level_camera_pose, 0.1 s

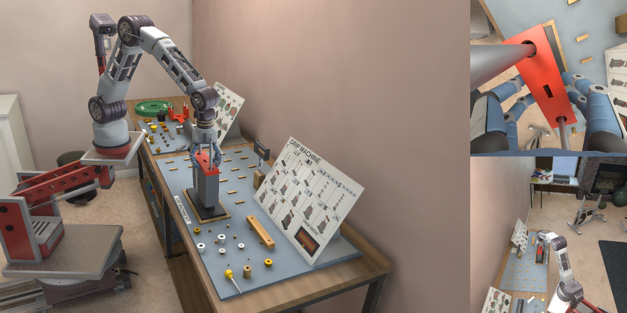R -92 595 1141, 0 100 0, 100 0 6, 49, tips 18 -40 146, 18 26 146, -18 39 146, -18 -26 146. Base. Camera 798, 2 44 90, 100 -4 0
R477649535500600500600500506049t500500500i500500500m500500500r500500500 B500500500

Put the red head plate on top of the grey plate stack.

R477649535500600500600500506052t500499500i500501500m500501500r500498500
